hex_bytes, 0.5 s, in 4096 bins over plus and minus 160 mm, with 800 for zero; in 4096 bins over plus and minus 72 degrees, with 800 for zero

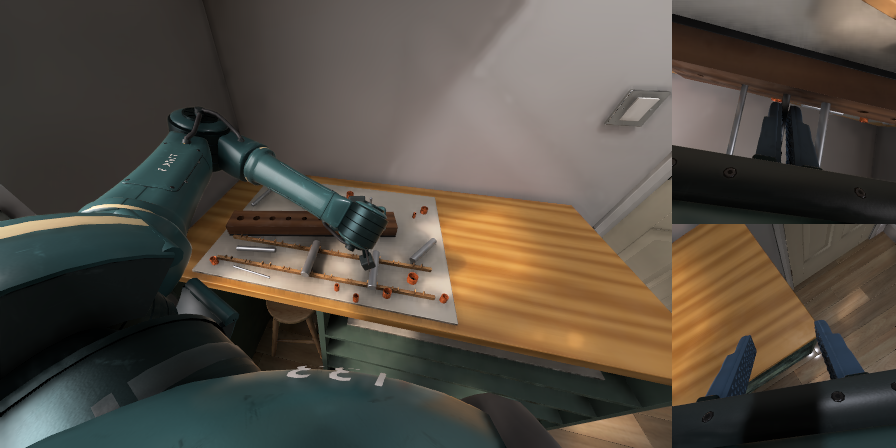R 540 185 81, 37 77 52, 82 -1 -57, 60. L 42 351 427, 0 57 82, -100 0 0, 6. Base. Head 35 42. Camera 418, 0 67 74, 100 0 0

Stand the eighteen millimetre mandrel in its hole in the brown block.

8008008008008008007527FF8008007FE8057FFC2C800800800800800
